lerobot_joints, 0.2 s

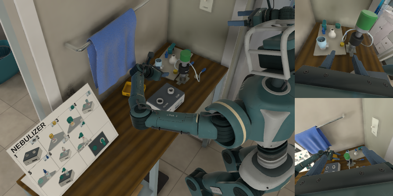R joints 91 48 -30 137 -106 98 62, 382 -150 439, 86 37 -36, 35 -93 -13, 110. L joints 78 41 -86 76 -46 49 -68, 577 89 106, 14 -83 -53, -99 -17 0, 53. Torso joints 328. Base. Camera -343 854 1196, 55 -40 -74, -58 -81 1
{"right_j1.pos": 91.2, "right_j2.pos": 47.8, "right_j3.pos": -29.6, "right_j4.pos": 136.8, "right_j5.pos": -106.2, "right_j6.pos": 98.2, "right_j7.pos": 62.2, "right_grip.pos": 100, "left_j1.pos": 77.9, "left_j2.pos": 41.1, "left_j3.pos": -86.0, "left_j4.pos": 76.1, "left_j5.pos": -46.0, "left_j6.pos": 49.5, "left_j7.pos": -67.9, "left_grip.pos": 49, "t1.pos": 327.5, "forward.pos": 0.0, "left.pos": 0.0, "turn_left.pos": 0.0}

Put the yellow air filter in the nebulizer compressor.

{"right_j1.pos": 91.2, "right_j2.pos": 47.8, "right_j3.pos": -29.6, "right_j4.pos": 136.8, "right_j5.pos": -106.2, "right_j6.pos": 98.2, "right_j7.pos": 62.2, "right_grip.pos": 100, "left_j1.pos": 77.4, "left_j2.pos": 37.7, "left_j3.pos": -85.6, "left_j4.pos": 71.5, "left_j5.pos": -45.9, "left_j6.pos": 50.1, "left_j7.pos": -69.2, "left_grip.pos": 37, "t1.pos": 327.5, "forward.pos": 0.0, "left.pos": 0.0, "turn_left.pos": 0.0}
